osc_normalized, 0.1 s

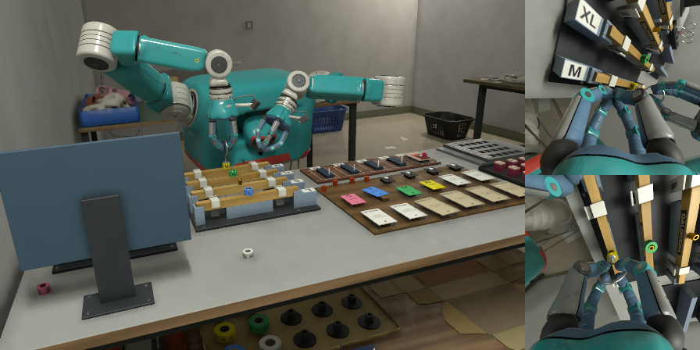R 325 -229 941, 0 1 -100, 32 -95 -1, 14, tips 0 -14 124, 14 0 124, 0 13 123, -14 0 123. L 328 -112 917, 21 -67 -71, 82 -27 50, 3, tips 0 8 122, 8 0 121, 0 -8 122, -8 0 122. Base. Camera 1358 -677 1241, -83 45 -33, 49 87 -4

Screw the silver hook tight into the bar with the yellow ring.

[-0.003, 0.001, -0.005, 0.001, 0.001, -0.048, 0.77, 0.000, 0.000, 0.000, 0.000, 0.000, 0.000, 0.000, 0.000, 0.000, 0.000, 0.000, 0.000, 0.000, 0.000, 0.000, 0.000, 0.000, 0.000, 1.00, 0.000, 0.000, 0.000, 0.000, 0.000, 0.000, 0.000, 0.000, 0.000, 0.000, 0.000, 0.000, 0.000, 0.000, 0.000]
